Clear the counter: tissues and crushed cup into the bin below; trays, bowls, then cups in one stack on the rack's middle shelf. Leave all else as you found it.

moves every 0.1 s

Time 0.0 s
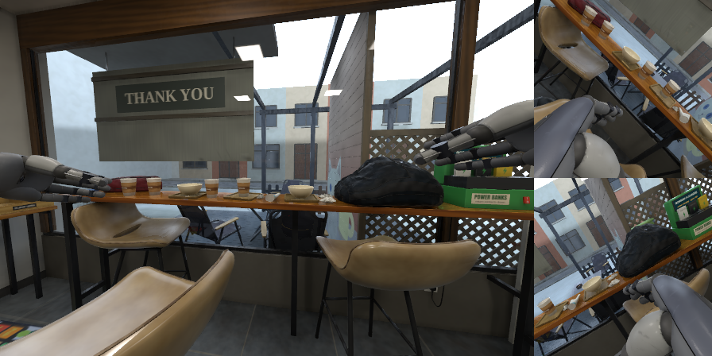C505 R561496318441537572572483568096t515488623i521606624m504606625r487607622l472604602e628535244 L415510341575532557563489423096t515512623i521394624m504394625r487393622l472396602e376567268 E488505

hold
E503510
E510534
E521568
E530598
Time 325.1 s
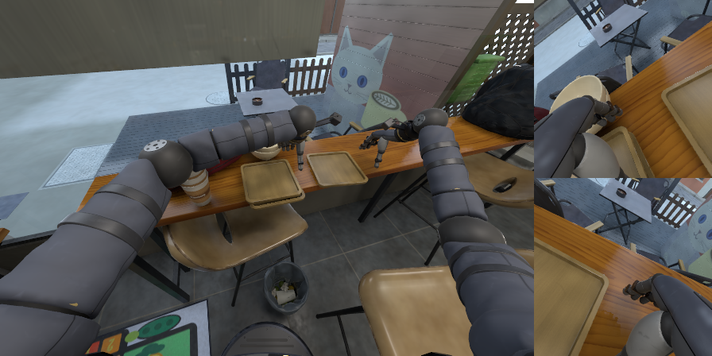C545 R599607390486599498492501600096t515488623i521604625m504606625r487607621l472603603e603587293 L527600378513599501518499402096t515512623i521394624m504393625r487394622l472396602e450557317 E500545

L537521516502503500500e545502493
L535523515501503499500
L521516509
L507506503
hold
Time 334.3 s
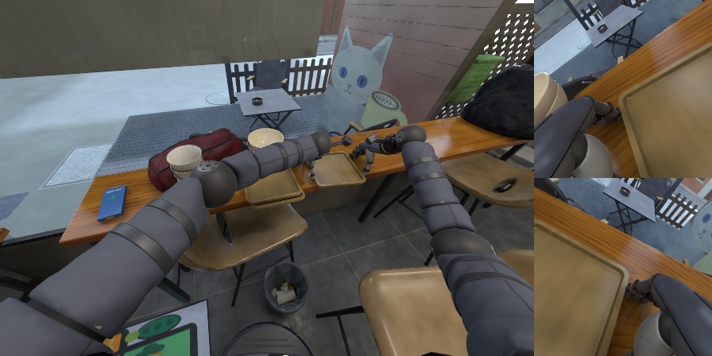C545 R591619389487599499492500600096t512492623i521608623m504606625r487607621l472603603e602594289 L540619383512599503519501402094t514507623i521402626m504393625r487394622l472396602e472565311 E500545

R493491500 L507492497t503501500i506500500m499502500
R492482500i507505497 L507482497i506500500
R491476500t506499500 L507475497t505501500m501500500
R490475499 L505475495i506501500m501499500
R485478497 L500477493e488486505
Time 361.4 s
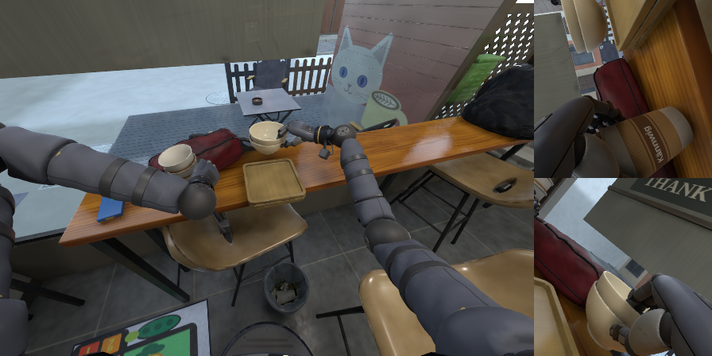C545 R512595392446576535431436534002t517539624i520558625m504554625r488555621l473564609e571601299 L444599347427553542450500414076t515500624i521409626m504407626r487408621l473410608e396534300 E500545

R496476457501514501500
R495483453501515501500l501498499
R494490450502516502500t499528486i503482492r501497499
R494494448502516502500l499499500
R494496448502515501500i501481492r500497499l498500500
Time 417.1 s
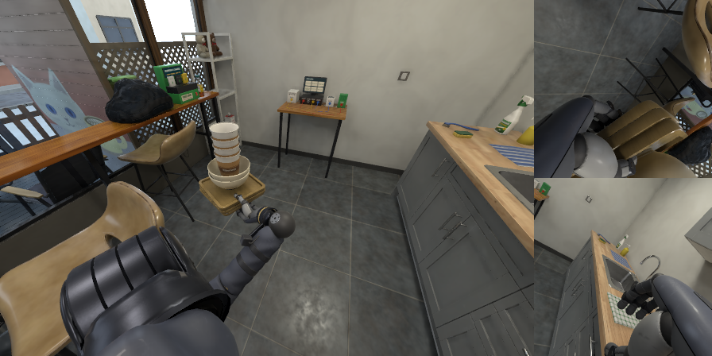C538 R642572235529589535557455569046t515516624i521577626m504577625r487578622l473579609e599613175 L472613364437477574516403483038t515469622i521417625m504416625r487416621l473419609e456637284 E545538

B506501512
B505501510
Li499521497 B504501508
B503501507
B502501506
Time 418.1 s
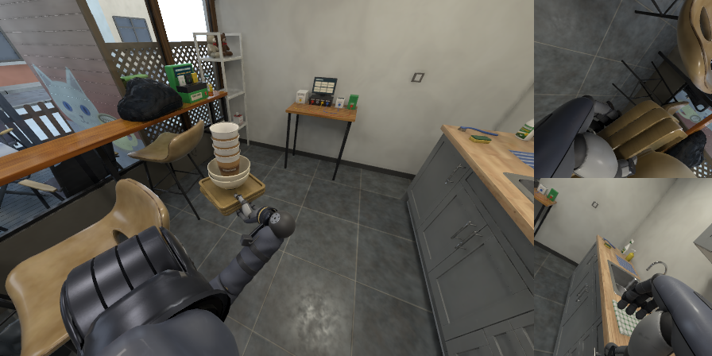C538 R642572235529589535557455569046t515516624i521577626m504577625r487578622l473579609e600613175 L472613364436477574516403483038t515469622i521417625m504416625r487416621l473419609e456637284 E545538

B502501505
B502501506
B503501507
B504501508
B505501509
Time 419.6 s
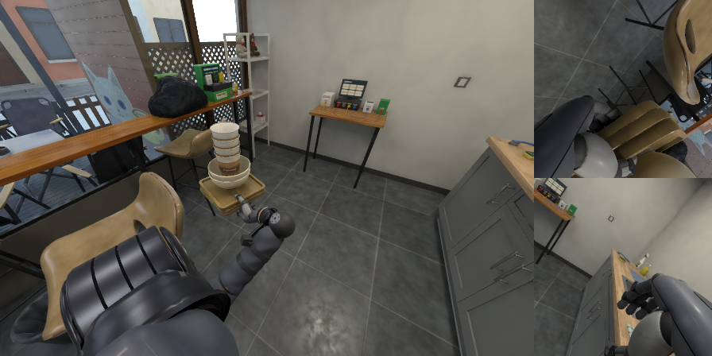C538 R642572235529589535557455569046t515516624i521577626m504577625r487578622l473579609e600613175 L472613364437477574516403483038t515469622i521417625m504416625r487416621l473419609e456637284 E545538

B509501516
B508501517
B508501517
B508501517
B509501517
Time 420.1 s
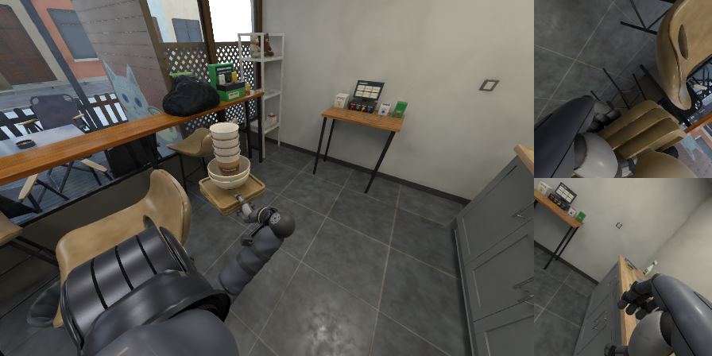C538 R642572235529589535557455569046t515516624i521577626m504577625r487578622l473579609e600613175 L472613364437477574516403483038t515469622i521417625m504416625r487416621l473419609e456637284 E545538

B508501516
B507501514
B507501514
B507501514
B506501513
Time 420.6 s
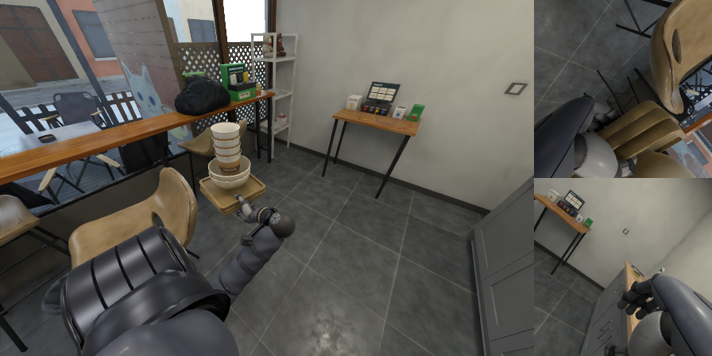C538 R642572235529589535557455569046t515516624i521577626m504577625r487578622l473579609e600613175 L472613364437477574516403483038t515469622i521417625m504416625r487416621l473419609e456637284 E545538

B505501511
B505501511
B504501510
B504501508
B503501506
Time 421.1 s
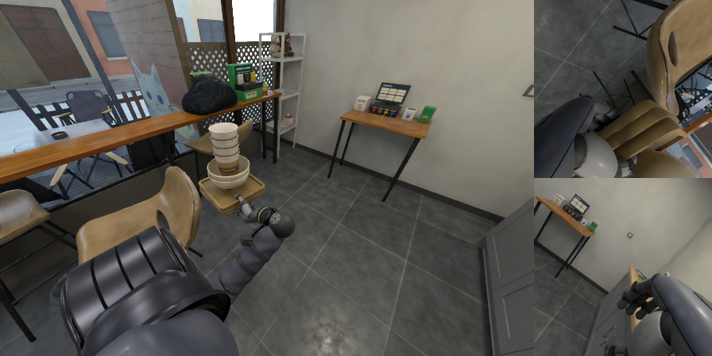C538 R642572235529589535557455569046t515516624i521577626m504577625r487578622l473579609e600613175 L472613364436477574516403483038t515469622i521416625m504416625r487416621l473419609e456637284 E545538

B502501505
hold
hold
B501501503
B501501504
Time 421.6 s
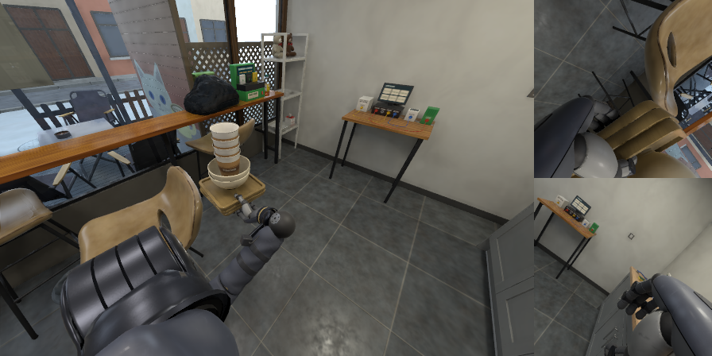C538 R642572235529589535557455569046t515516624i521577626m504577625r487578622l473579609e600613176 L472613364437477574516403482038t515469622i521417625m504416625r487416621l473419609e456637284 E545538

B502501504
B502501505
B503501506
B504501508
B505501509
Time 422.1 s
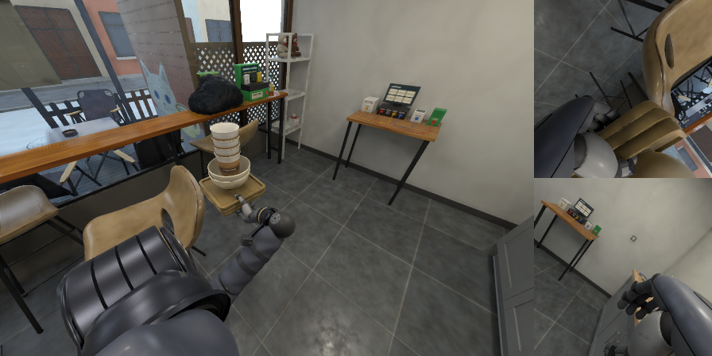C538 R642572235529589535557455569046t515516624i521577626m504577625r487578622l473579609e600613176 L472613364437477574516403482038t515469622i521417625m504416625r487416621l473419609e456637284 E545538

B506501509
B506501510
Lm501514497 B506501512
B507501513
B508501514
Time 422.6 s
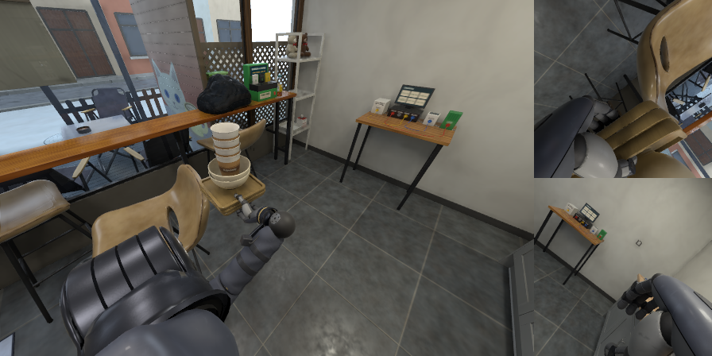C538 R642572235529589535557455569046t515516624i521577626m504577625r487578622l473579609e600613176 L472613364437477574516403483038t515469622i521417625m504416624r487416621l473419609e456637284 E545538

B508501514
Lm500514498 B508501515
B508501516
B509501517
B509501517
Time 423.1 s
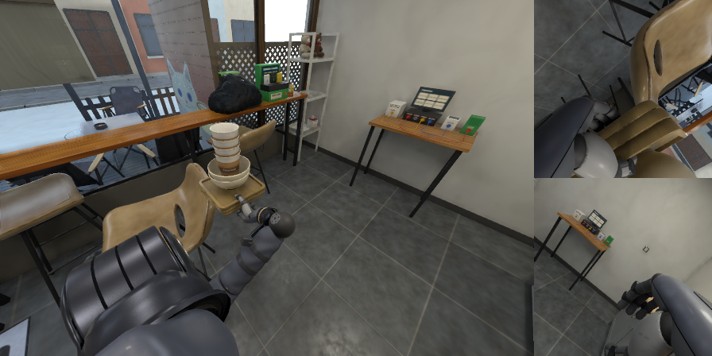C538 R642572235529589535557455569046t515516624i521577626m504577625r487578622l473579609e600613176 L472613364437477574516403483038t515469622i521416625m504416624r487416621l473419609e456637284 E545538

B509501517
B509501517
B509501517
B508501517
B508501517
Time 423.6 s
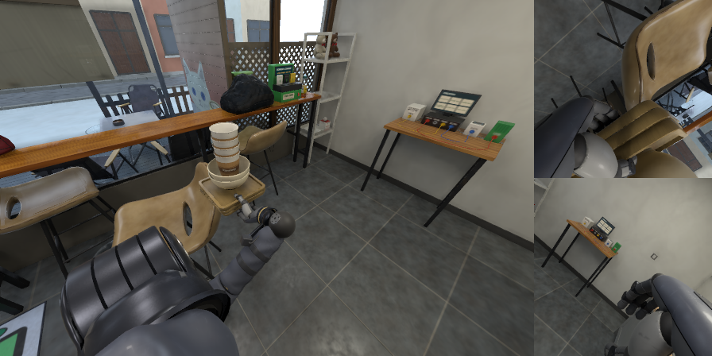C538 R642572235529589535557455569046t515516624i521577626m504577625r487578622l473579609e599613175 L472613364437477574516403483038t515469622i521416625m504416624r487416621l473419609e456637284 E545538

B508501517
B508501515
B508501514
B507501514
B506501513
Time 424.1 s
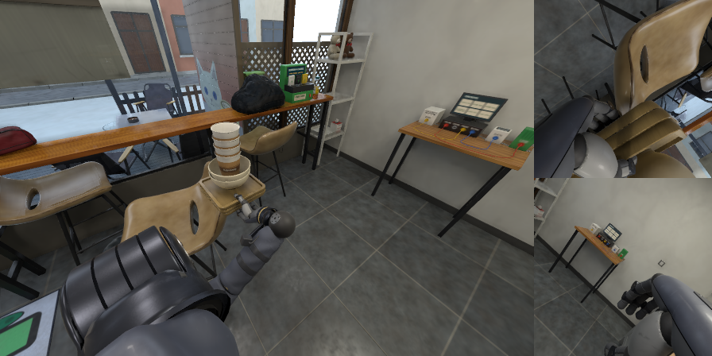C538 R642572235529589535557455569046t515516624i521577626m504577625r487578622l473579609e600613175 L472613364437477574516403483038t515469622i521417625m504416624r487416621l473419609e456637284 E545538

B506501512
B505501512
B505501510
B504501509
B503501507
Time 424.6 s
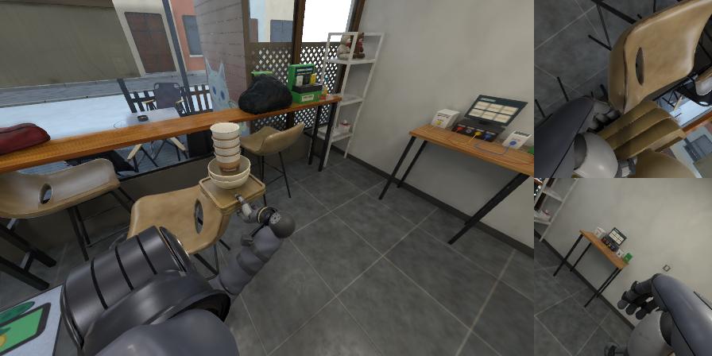C538 R642572235529589535557455569046t515516624i521577626m504577625r487578622l473579609e600613175 L472613364436477574516403483038t515469622i521416625m504416624r487416621l473419609e456637284 E545538

B502501505
B502501505
hold
hold
B501501502
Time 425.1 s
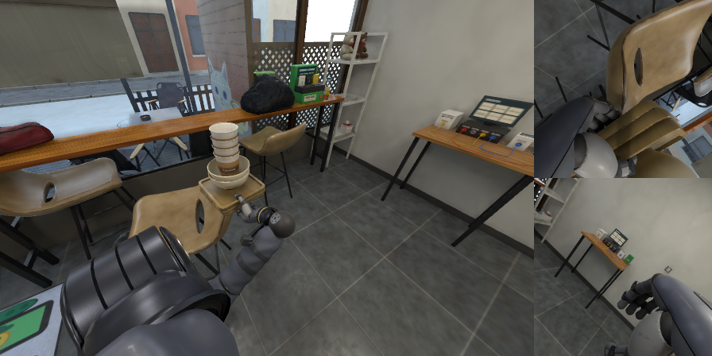C538 R642572235529589535557455569046t515516624i521577626m504577625r487578622l473579609e600613175 L472613364436477574516403483038t515469622i521416625m504416624r487416621l473419609e456637284 E545538

B501501504
B502501505
B503501507
B504501508
B505501508
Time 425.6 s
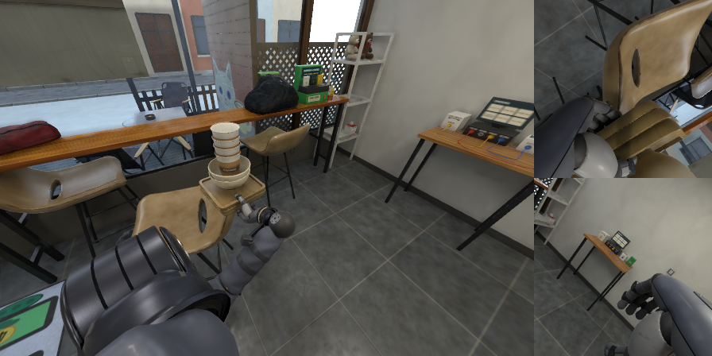C538 R642572235529589535557455569046t515516624i521577626m504577625r487578622l473579609e600613175 L472613364437477574516403483038t515469622i521416625m504416624r487416621l473419609e456637284 E545538

B506501509
B506501510
B506501510
B507501512
B508501514
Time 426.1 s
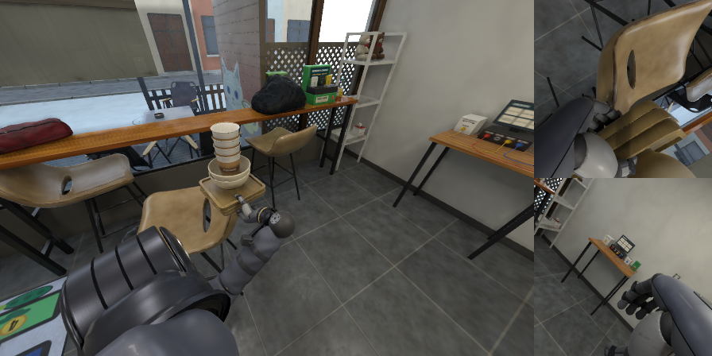C538 R642572235529589535557455569046t515516624i521577626m504577625r487578622l473579609e600613176 L472613364437477574516403483038t515469622i521417625m504416624r487416621l473419609e456637284 E545538

Lr501507499 B508501515
B508501515
B508501516
B509501516
B509501517
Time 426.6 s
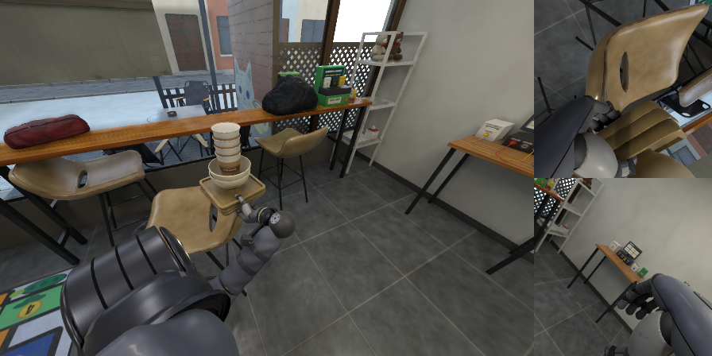C538 R642572235529589535557455569046t515516624i521577626m504577625r487578622l473579609e600613175 L472613364437477574516403483038t515469622i521416625m504416624r488416621l473419608e456637284 E545538

B509501517
B509501517
B509501517
B509501516
B508501516
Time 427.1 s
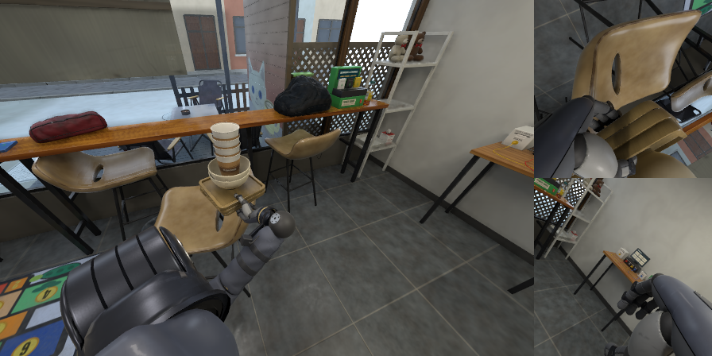C538 R642572235529589535557455569046t515516624i521577626m504577625r487578622l473579609e600613175 L472613364437477574516403483038t515469622i521416625m504416624r488416621l473419608e456637284 E545538

B508501516
B508501516
Lr500507500 B508501514
B507501513
B506501512
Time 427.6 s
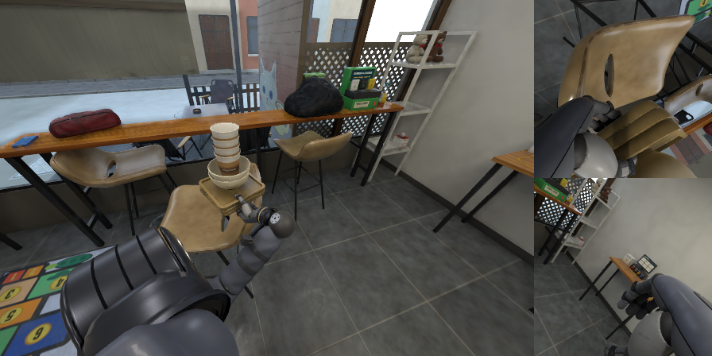C538 R642572235529589535557455569046t515516624i521577626m504577625r487578622l473579609e600613175 L472613364436477574516403483038t515469622i521416625m504416624r488416621l473419608e456637284 E545538

B505501512
Ll500503501 B505501511
B505501510
B504501508
Ll500501500 B503501506
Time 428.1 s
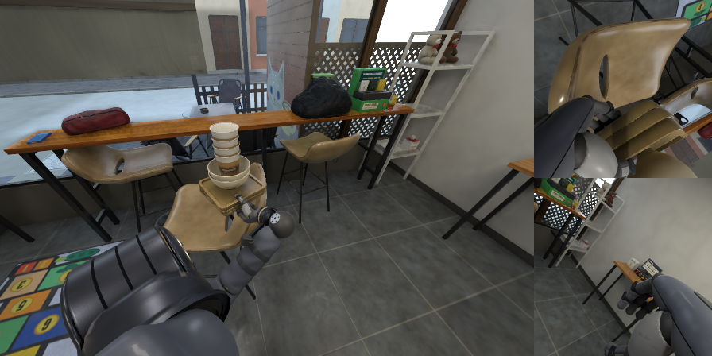C538 R642572235529589535557455569046t515516624i521577626m504577625r487578622l473579609e600613175 L472613364436477574516403483038t515469622i521416625m504416624r488416621l473419609e456637284 E545538

B502501506
B502501504
Lr500507499
hold
hold
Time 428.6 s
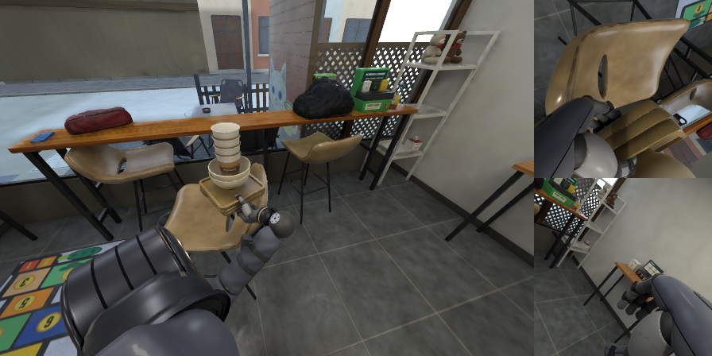C538 R642572235529589535557455569046t515516624i521577626m504577625r487578622l473579609e600613175 L472613364436477574516403483038t515469622i521416625m504416624r488416621l473418609e456637284 E545538

hold
L500499498500500500500m500514498r500507500 B500500500
hold
hold
Li500521498r500507500
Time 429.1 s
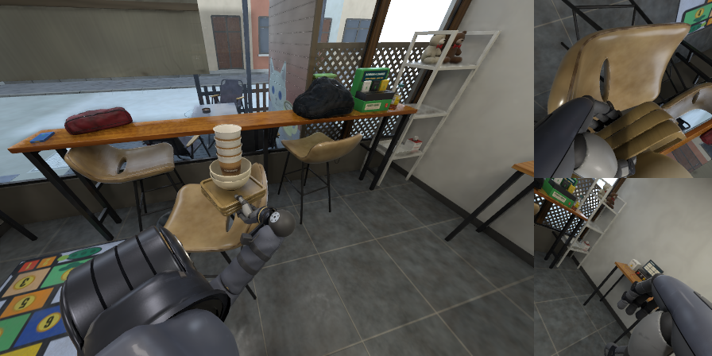C538 R642572235529589535557455569046t515516624i521577626m504577625r487578622l473579609e600613175 L472614364436480574515402486038t515469622i521416625m504415624r488415621l473417609e457637284 E545538

Lt503482495
hold
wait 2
Lt503481494
hold
hold
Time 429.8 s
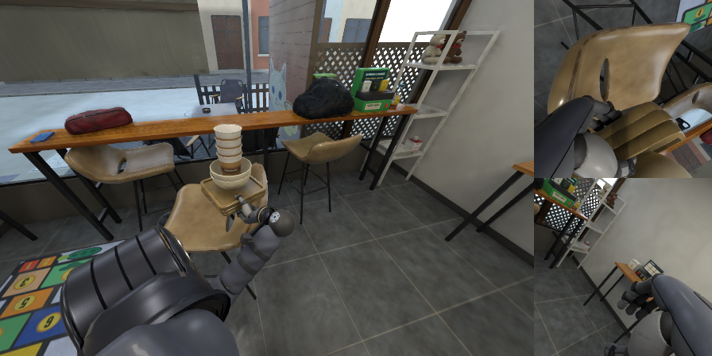C538 R642572235529589535557455569046t515516624i521577626m504577625r487578622l473579609e600613175 L472614364436480574515402486038t515469622i521416625m504415624r488415621l473417609e457637284 E545538

hold
hold
Lt504482495
hold
Li499521497
Lt503481494
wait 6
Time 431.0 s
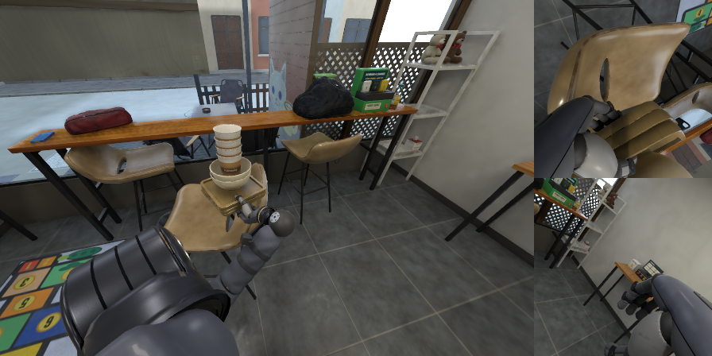C538 R642572235529589535557455569046t515516624i521577626m504577625r487578622l473579609e600613175 L472614364436480574515402486038t516469623i521416625m504415624r488415621l473417609e457637284 E545538

L500497498507498499500
L501498498509497498500
L501497499507498499500
L500497499505499500500
hold
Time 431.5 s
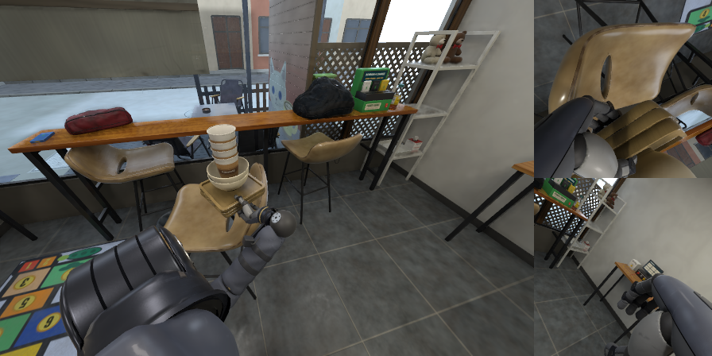C538 R642572235529589535557455569046t515516624i521577626m504577625r487578622l473579609e600613175 L472615364433479571511402481038t516469622i521416625m504415624r488415621l473418609e458637284 E545538

hold
hold
hold
hold
hold
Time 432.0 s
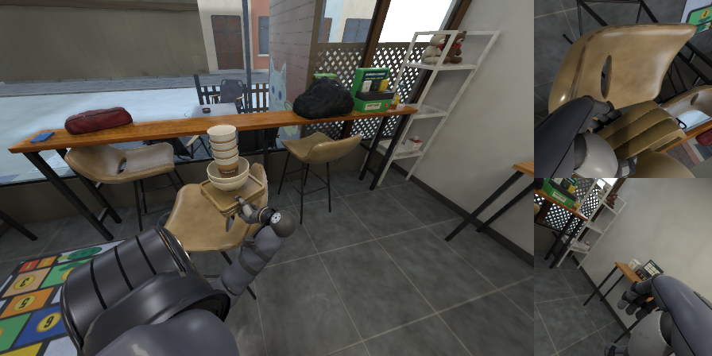C538 R642572235529589535557455569046t515516624i521577626m504577625r487578622l473579609e600613175 L472615364433479571511402481038t516469622i521416625m504415624r488415621l473418609e458637284 E545538

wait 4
Lt502482494
hold
hold
Lt502482495
hold
hold
hold
Lt502481494
hold
hold
hold
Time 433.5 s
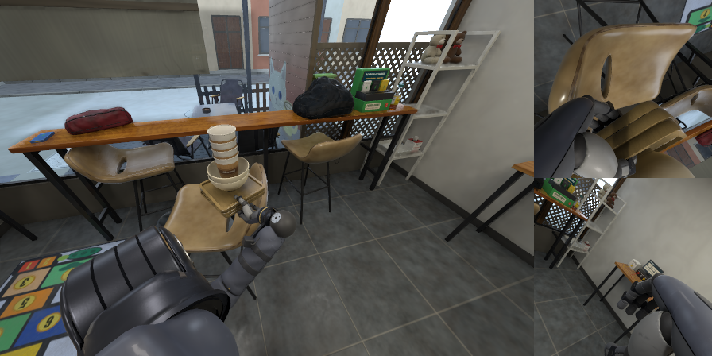C538 R642572235529589535557455569046t515516624i521577626m504577625r487578622l473579609e600613175 L472615364433479571511402481038t515469623i521416625m504415624r488415621l473418609e457637284 E545538

hold
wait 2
B503500500
B508500500
B514500499
B519500498
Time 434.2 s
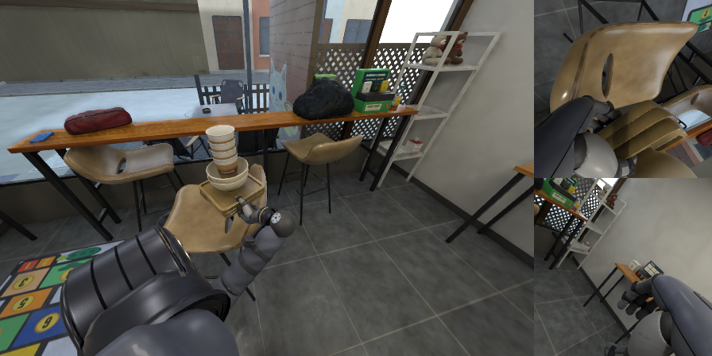C538 R642572235529589535557455568046t515516624i521577626m504577625r487578622l473579609e599613175 L472615364433479571511402481038t515469623i521416625m504415624r488415621l473418609e457637283 E545538

B525500498
B530500497
B535500497
B540500497
B545500497
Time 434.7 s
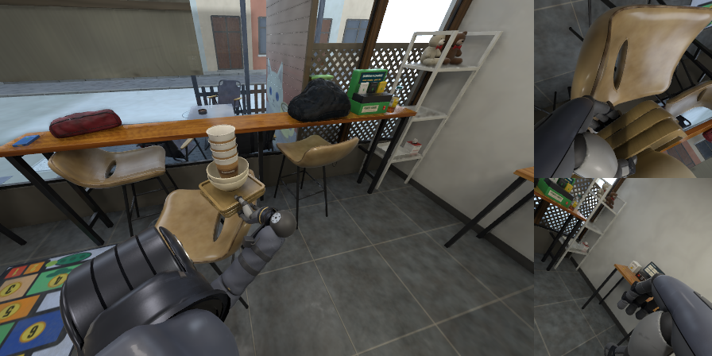C538 R642572235529589535557455569046t515516624i521577626m504577625r487578622l473579609e598613174 L472615364433479571511402481038t515469623i521416625m504415624r488415621l473418609e456637282 E545538

L501496500 B549499497
B553499498
B556500500
B560500501
B563500499
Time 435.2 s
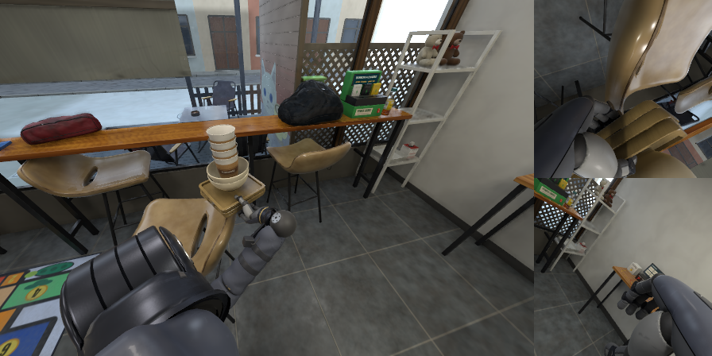C538 R642572235529589535557455569046t515516624i521577626m504577625r487578622l473579609e597613173 L472614364433479571511402481038t515469623i521416625m504415625r488415621l473418609e455637282 E545538

B566499499
B569499499
B571500500
B573500502
Lt503482494 B574500501
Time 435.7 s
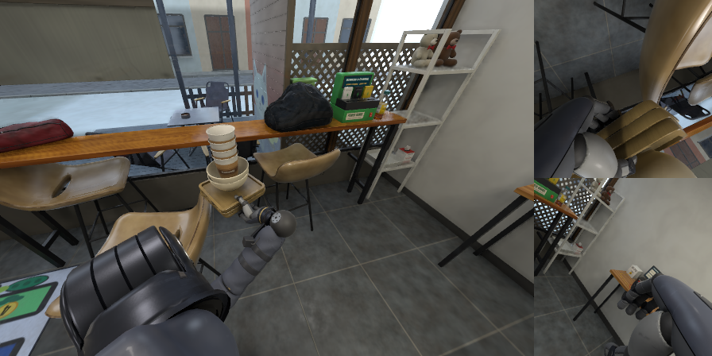C538 R642572235529589535557455569046t515516624i521577626m504577625r487578622l473579609e597613173 L472614364433479571511402481038t515469623i521416625m504415625r488415621l473418609e455637281 E545538

B575500500
B575500500
B576500500
B575500499
B574500499
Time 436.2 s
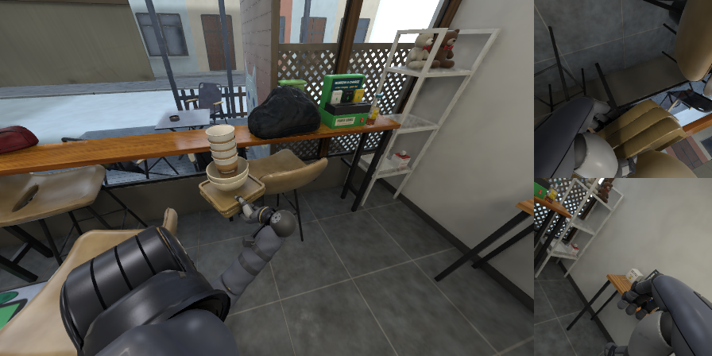C538 R642572235529589535557455569046t515516624i521577626m504577625r487578622l473579609e597613173 L472615364433479571511402481038t516468622i521416625m504415625r488415621l473418609e455637281 E545538

Lt502483495 B573500500
L499496498 B572500500
B570500500
B568500500
B565500500
